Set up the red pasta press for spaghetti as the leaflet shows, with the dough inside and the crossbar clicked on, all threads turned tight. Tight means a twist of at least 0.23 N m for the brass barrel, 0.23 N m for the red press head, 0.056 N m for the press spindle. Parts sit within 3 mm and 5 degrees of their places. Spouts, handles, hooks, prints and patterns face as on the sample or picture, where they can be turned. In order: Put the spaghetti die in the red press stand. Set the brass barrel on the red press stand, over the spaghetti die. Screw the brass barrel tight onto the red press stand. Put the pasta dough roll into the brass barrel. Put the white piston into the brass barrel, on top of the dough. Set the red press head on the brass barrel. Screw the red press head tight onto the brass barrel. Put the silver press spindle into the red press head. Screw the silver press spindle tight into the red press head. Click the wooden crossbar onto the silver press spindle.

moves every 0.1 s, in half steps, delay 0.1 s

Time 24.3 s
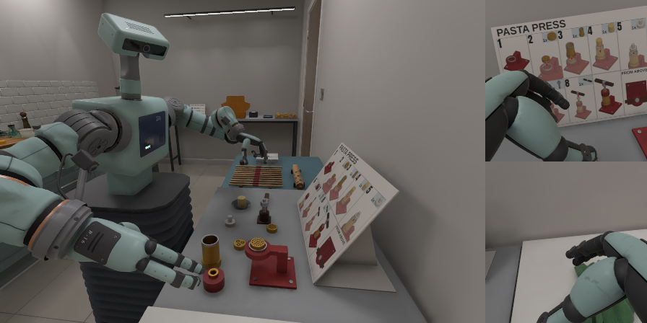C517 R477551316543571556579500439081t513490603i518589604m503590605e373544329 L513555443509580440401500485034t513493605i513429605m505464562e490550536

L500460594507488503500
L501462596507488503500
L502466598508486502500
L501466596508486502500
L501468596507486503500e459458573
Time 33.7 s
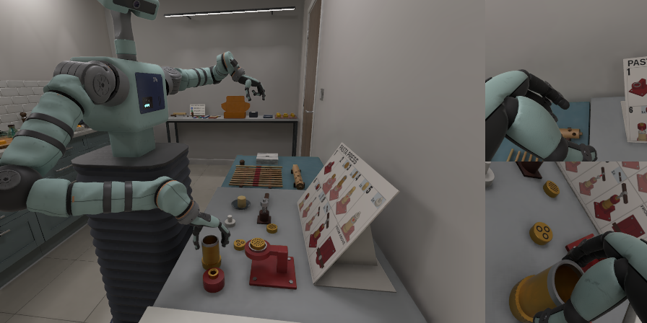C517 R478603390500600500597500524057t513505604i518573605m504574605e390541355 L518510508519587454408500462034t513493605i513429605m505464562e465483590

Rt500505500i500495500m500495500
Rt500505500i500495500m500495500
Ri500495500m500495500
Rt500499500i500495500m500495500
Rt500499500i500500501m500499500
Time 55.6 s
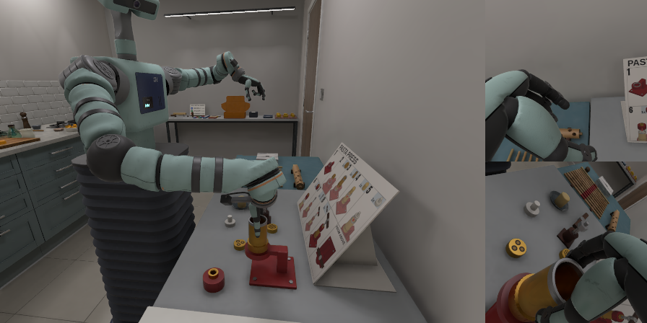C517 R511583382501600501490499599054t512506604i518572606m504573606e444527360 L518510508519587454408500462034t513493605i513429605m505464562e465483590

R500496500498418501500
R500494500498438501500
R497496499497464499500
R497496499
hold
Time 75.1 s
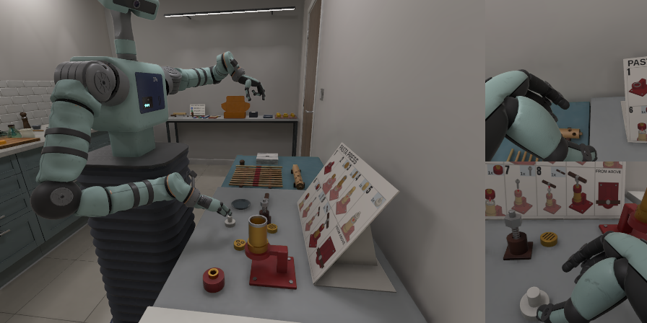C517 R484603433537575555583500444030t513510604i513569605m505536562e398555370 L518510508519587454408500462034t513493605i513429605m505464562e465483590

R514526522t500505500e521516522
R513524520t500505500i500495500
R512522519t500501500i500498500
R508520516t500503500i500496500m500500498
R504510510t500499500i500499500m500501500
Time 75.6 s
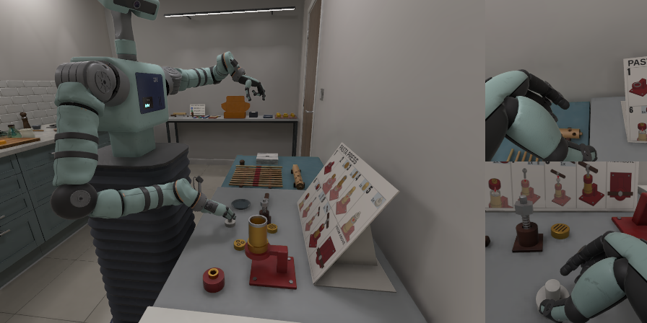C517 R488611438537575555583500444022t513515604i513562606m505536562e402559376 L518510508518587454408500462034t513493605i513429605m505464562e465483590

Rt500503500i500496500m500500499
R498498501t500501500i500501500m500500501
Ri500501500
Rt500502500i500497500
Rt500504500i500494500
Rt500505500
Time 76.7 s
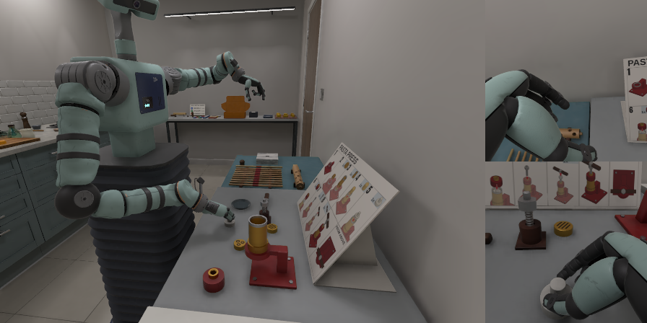C517 R488611439537575555583500444008t513523604i513551606m505536562e403559377 L518510508519587454408500462034t513493605i513429605m505464562e465483590

Rt500501500i500497499
Rt501505499i501494498m500500499
Rt501510497i502491496m500500497
Rt501512497i502489496
R499494498m500500497
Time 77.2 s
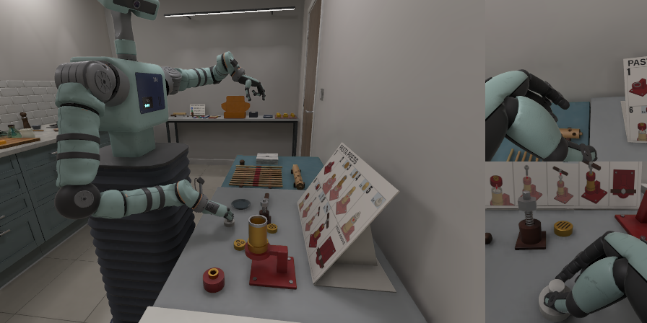C517 R488611439537575555583500444006t513524605i514549606m505537560e403559377 L518510508518587454408500462034t513493605i513429605m505464562e465483590

R499484498t501512497i502488496m500500497
R499468498500504500500
R498446494500512500500m500500497e491500501
R501426487500520500500e487502506
R508416471500526500500e486506511
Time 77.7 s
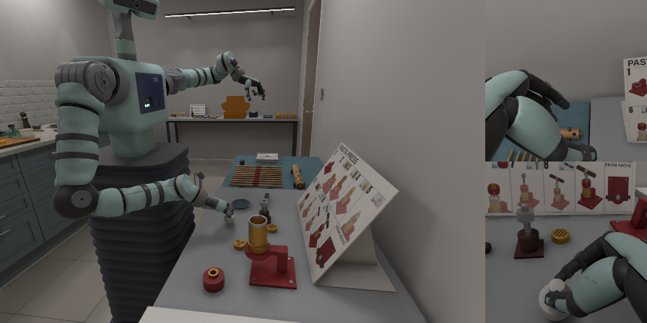C517 R489603437540575552579500439005t513525605i514549606m505537556e401559376 L518510508519587454408500462034t513493605i513429605m505464562e465483590

R514412458500530500500m500500498e486508516
R518416446499532498500e492508517
R523422436499532498500e499508517
R526430429500530500500t502512497m500501498e505508516
R527438424500530500500e511506514
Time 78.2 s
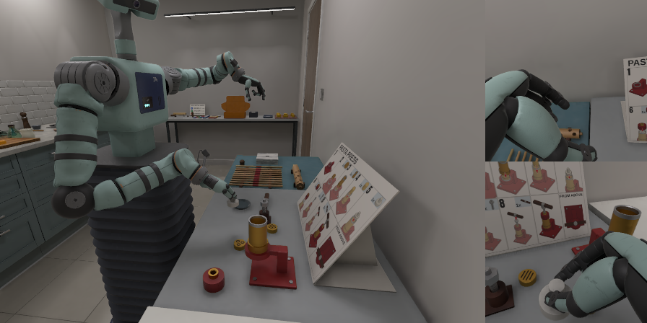C517 R494581423553575539559500419006t512525605i514549606m506537554e399561380 L518510508518587454408500462034t513493605i513429605m505464562e465483590

R529446418499532498500e517506513
R531452414499532498500e524504511
R534460412499532498500e530502510
R533466410497532499500e533500507
R532478411498532501500e533498503
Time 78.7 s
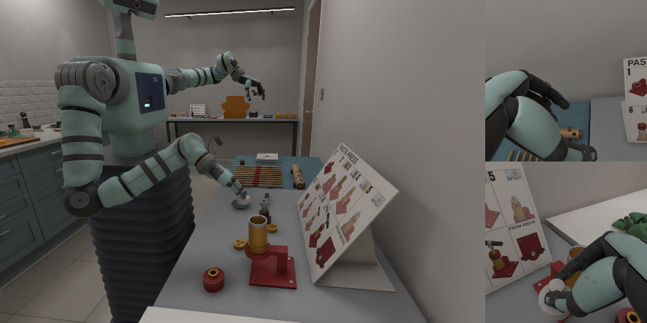C517 R503568400562575522534500406006t513525605i514549606m505538553e406562382 L518510508519587454408500462034t513493605i513429605m505464562e465483590

R529488418500528500500
R524498437499522498500
R515506457499516498500
R507504477
hold
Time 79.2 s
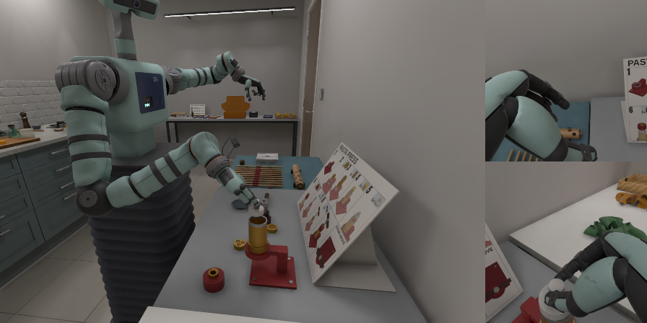C517 R510567383565575510514500401006t513525605i514549606m505538553e410561382 L518510508518587454408500462034t513493605i513429605m505464562e465483590

hold
hold
R499504498500502500500t503512497
R500508496
R499512498
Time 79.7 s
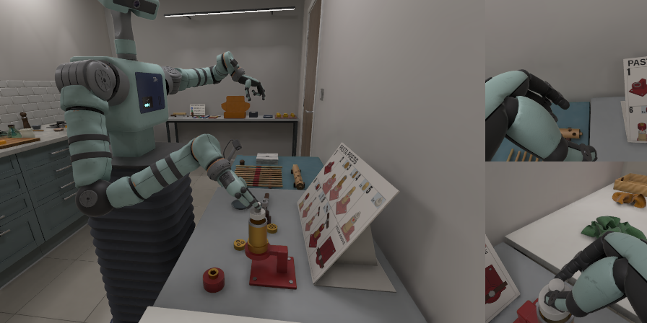C517 R510569382565575509513500401006t514525605i514549606m505538553e410561382 L518510508519587454408500462034t513493605i513429605m505464562e465483590

R497516499
R497520499e495498489
R497520499
R497516499
R498512501
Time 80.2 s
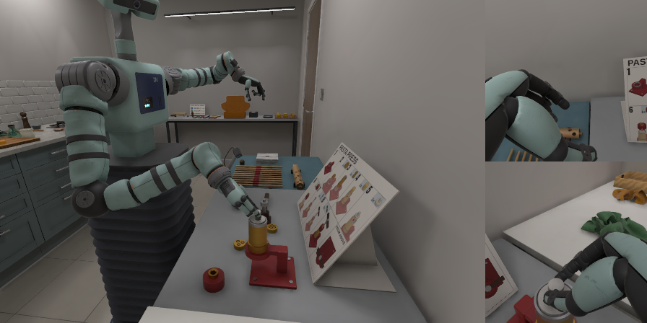C517 R510574382565575509513500401006t514525605i514549606m505538553e409561381 L518510508518587454408500462034t513493605i513429605m505464562e465483590

R498510501
R498506501
R498502501
hold
hold
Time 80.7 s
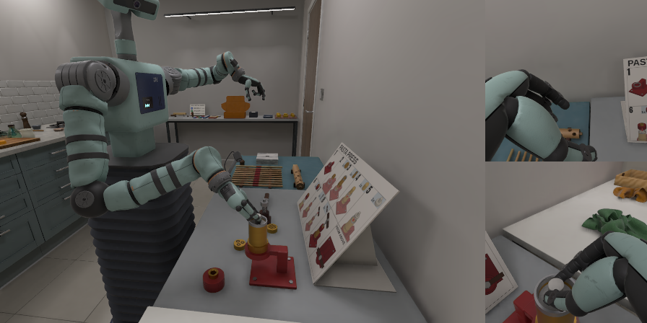C517 R510576382565575509513500401006t514525605i514549606m505538553e408561381 L518510508519587454408500462034t513493605i513429605m505464562e465483590

hold
R497496499t500506498i500494498
Rt500501500i500499500
R499494498t500499500i500501500
R499490498t500498500i500502500
R498480501i500502500
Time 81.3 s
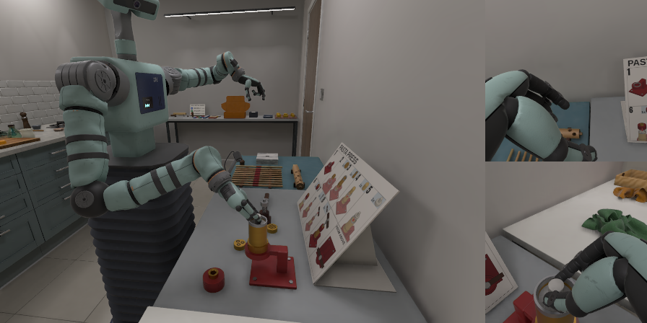C517 R510576381565575509513500401009t514523605i514551606m505538553e409561381 L518510508519587454408500462034t513493605i513429605m505464562e465483590

R498470501t501497500i500503500
R497464499t500493500i500510500m500499504
R497464499t499495500i499509499m500500505e509498499
R498478501t499498499i499506499m500500505
Rt499501500m500500505
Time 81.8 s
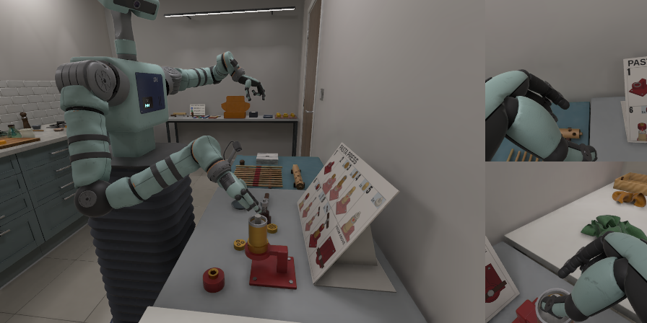C517 R510568382565575509513500401018t513517605i513560605m505537557e411561381 L518510508519587454408500462034t513493605i513429605m505464562e465483590

Rm500500504
Rm500499504
hold
Rt500497500i500504501m500499505
R499496498t500488501i501514502m499504519
Rt500478500i503520501m498523537
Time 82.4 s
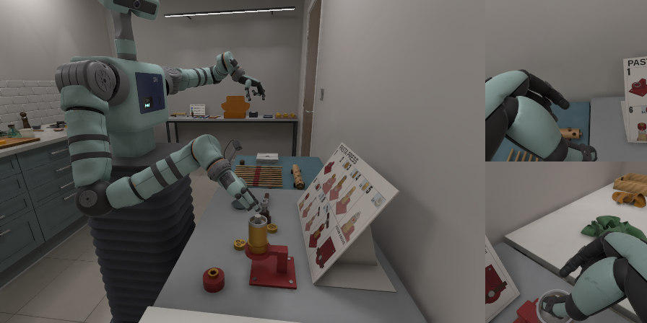C517 R510568382565575509513500401019t513518605i513562606m506536564e411561381 L518510508519587454408500462034t513493605i513429605m505464562e465483590

Rt500475498i505524498m498544538
R497498499t500481497i504517497m499545525
Rt500489498
Rm500518500
hold
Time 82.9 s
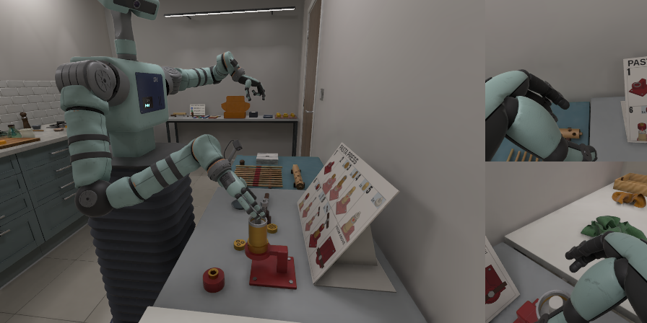C517 R510568382565575509513500401081t513490603i518589604m503582606e411561381 L518510508519587454408500462034t513493605i513429605m505464562e465483590

hold
Rm500502500
R494498499t500502501i500494501m500496500
R485502495499498506500t500504501i500492501m500494500
R473508491497498514500t500504501i500493501
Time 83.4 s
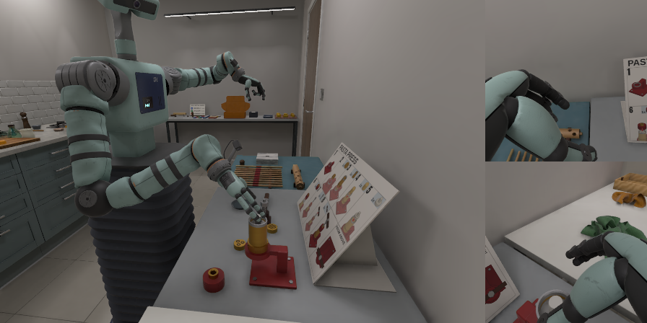C517 R509569381565576509514500401081t513490603i518586605m503587605e410561381 L518510508518587454408500462034t513493605i513429605m505464562e465483590

R459516483497496521500t500505501i500496500m500494500
R447522479495496527500
R440530476496496531500t500503500e470498493
R440536476495496534500t500503500e470496490
R444544479494494532500e474498493
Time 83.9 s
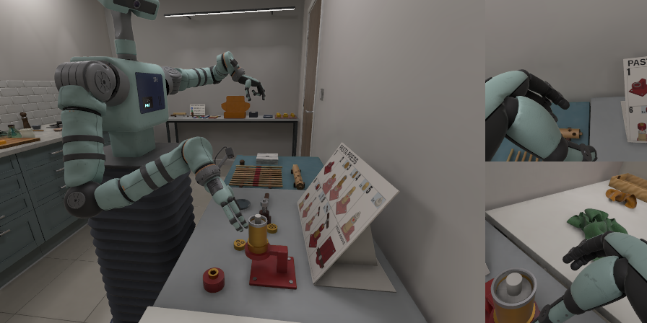C517 R496576376545589508517500401071t513497605i518580605m503580605e402561380 L518510508519587454408500462034t513493605i513429605m505464562e465483590

R450550482493494533500m500499500e479500497
R457558485494496535500t500502500i500497500m500498500e489500498
R465562486493496533500t500501500i501500500m500499500
R475564490493496530500i500501500
R484558494494496528500i500501500
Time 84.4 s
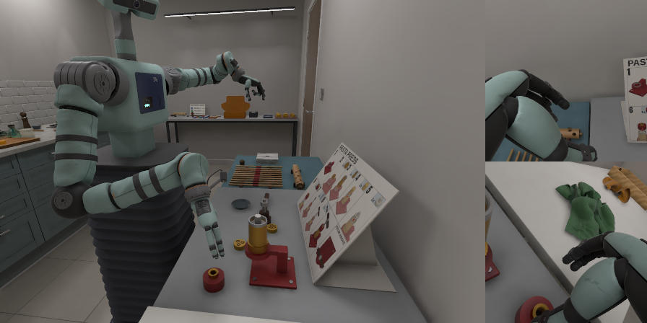C517 R483592372515599503522500402067t513499605i518579605m503579605e399561379 L518510508519587454408500462034t513493605i513429605m505464562e465483590

R492546498495496522500
R496532500497498514500
R497516499498500508500
R497502499499500503500
hold
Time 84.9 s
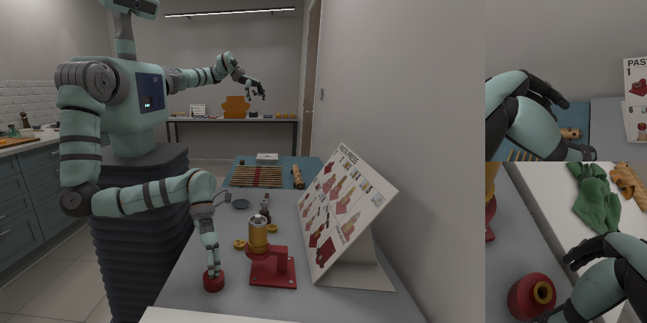C517 R482602371499600500524500403068t513499605i518579605m503579605e402561381 L518510508519587454408500462034t513493605i513429605m505464562e465483590

hold
R500516500e504494491
R501534502e504494488
R500538500
R500536500
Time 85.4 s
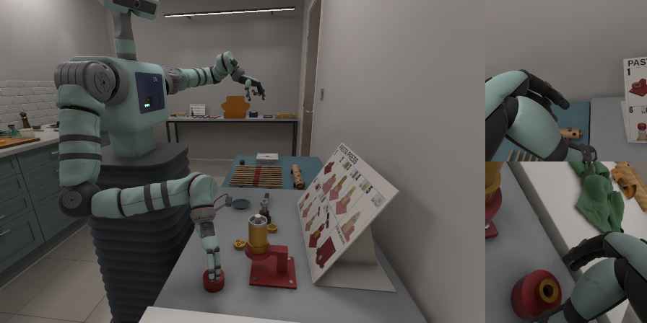C517 R482607371500600500524500403068t513499605i518579605m503579605e403561379 L518510508519587454408500462034t513493605i513429605m505464562e465483590

R498532501
R497528499
R497516499
hold
hold
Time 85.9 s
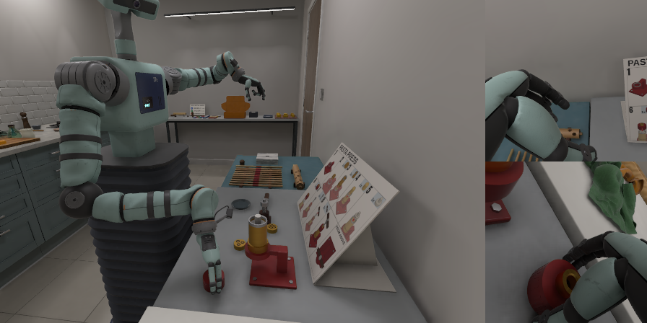C517 R482615371500600500524500403068t513499605i518579605m503579605e403561379 L518510508519587454408500462034t513493605i513429605m505464562e465483590

hold
Rt500504500i500495500m500495500
hold
Rt500504500i500495500m500495500
Rt500504500i500495500m500495500
Rt500504500i500495500m500495500
Rt500504500i500495500m500495500
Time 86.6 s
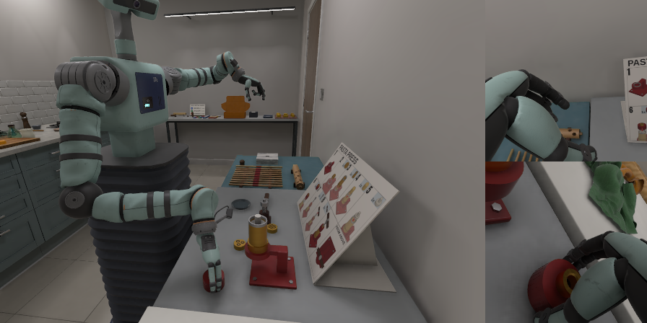C517 R482615371500600500524500403056t513504605i518573605m503573605e403560379 L518510508519587454408500462034t513493605i513429605m505464562e465483590

R498498501t500504500i500500501m500495500
Rt500499500i500499500m500500501
Rt500506500i500495500m500499500
Rt500513499i500491499m500497499
Rt501518499i500489499m500494499
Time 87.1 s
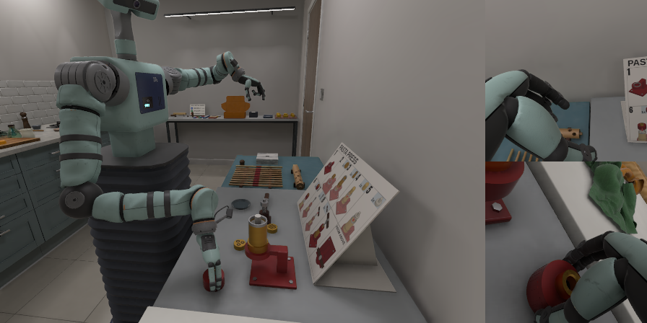C517 R482615371500600500524500403051t513506605i518570606m503570605e403561379 L518510508519587454408500462034t513493605i513429605m505464562e465483590

Rt501516499
R497490499t501517498i499488499m500493499
R497478499500498500500
R500458500500494500500
R501436502500488500500e493492485
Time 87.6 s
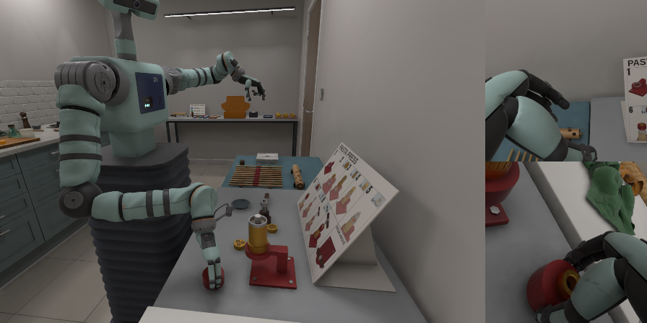C517 R482610371500600500526500403049t513507605i518569606m503569605e402560379 L518510508518587454408500462034t513493605i513429605m505464562e465483590

R504416502500484500500e494490480
R508404505500480500500e501492483
R513398506500478500500e511494488
R519398507500478500500e523494495
R528402511500478500500e538496500
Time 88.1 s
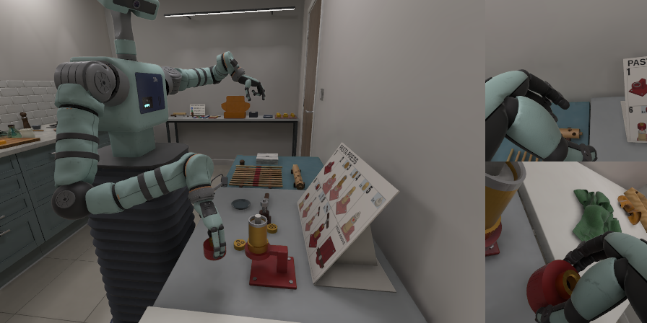C517 R485585373500600500544500410049t513507605i517569606m503569605e404558375 L518510508519587454408500462034t513493605i513429605m505464562e465483590

R537406514500478500500
R548416519500478500500
R564428526500478500500
R573450529500478500500e578478500
R576480530500480500500e566470489
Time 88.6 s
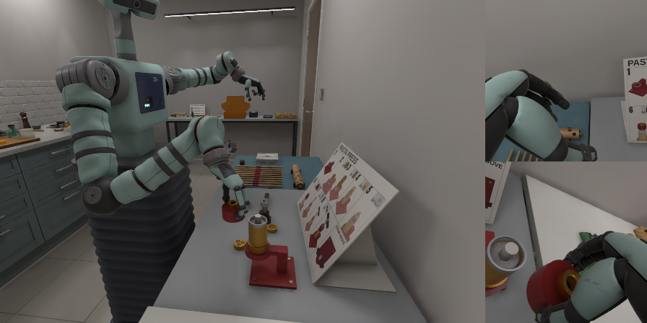C517 R500565378499600500562501421049t513507605i517569606m503569605e423556377 L518510508519587454408500462034t513493605i513429605m505464562e465483590

R563504524499482498500e547474484
R542516518499486498500e526482486
R523516509
R507506503502498499500
hold
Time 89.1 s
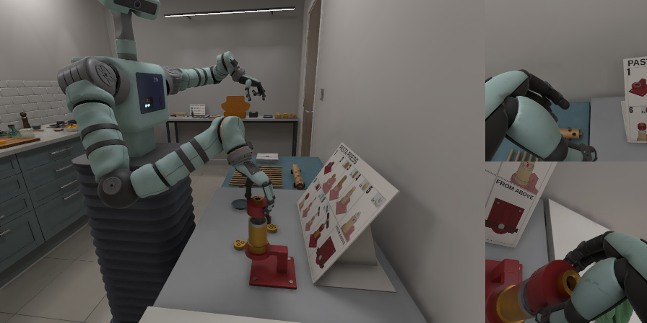C517 R511568383499600500569500428049t513507605i517569606m503569605e430552375 L518510508519587454408500462034t513493605i513429605m505464562e465483590

hold
R497498499
R499500498
R498504497
R498508497
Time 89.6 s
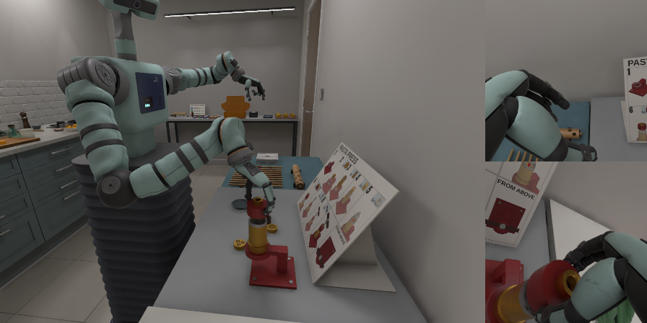C517 R511569382499600500569500428049t513507605i517569606m503569605e429551374 L518510508518587454408500462034t513493605i513429605m505464562e465483590

R497512499
R497514499
R497514499
R497510499
R498506501
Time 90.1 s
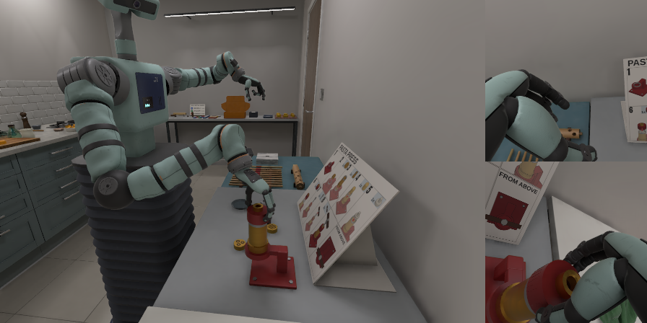C517 R511574382499600500569500428049t513507604i518569606m503569605e428552374 L518510508519587454408500462034t513493605i513429605m505464562e465483590

R497502499500504500500
R497500499500512500500
R497500499500526500500
R497498499500546500500
R499498498500564500500
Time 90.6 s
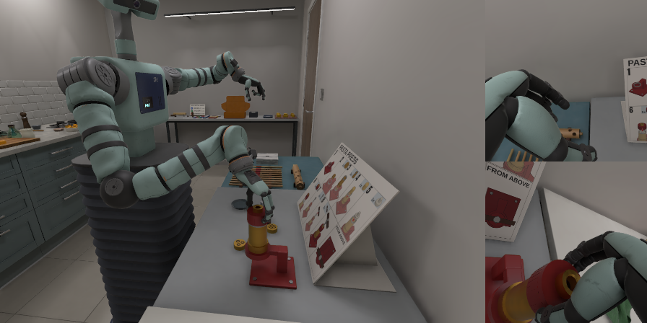C517 R511574382500600500553500415049t513507604i518569606m503568605e431555382 L518510508519587454408500462034t513493605i513429605m505464562e465483590

R499500498500574500500e544514595
R496498498500578500500
R496498498498580501500
R496498498498580501500
R496498498500580500500e558466577
